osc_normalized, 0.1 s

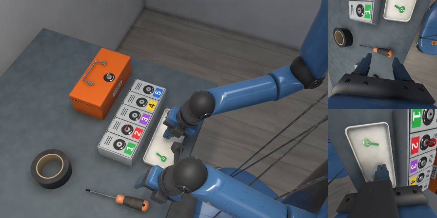R 406 -56 40, 39 2 -92, 92 -9 39, 1. L 398 175 133, 42 -6 -90, -90 7 -43, 60. Camera 303 460 992, 13 -53 -84, -96 -27 3

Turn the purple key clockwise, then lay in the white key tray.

[-0.001, 0.003, -0.006, 0.000, 0.000, 0.000, 1.00, 0.000, 0.000, 0.000, 0.000, 0.000, 0.000, -0.28]
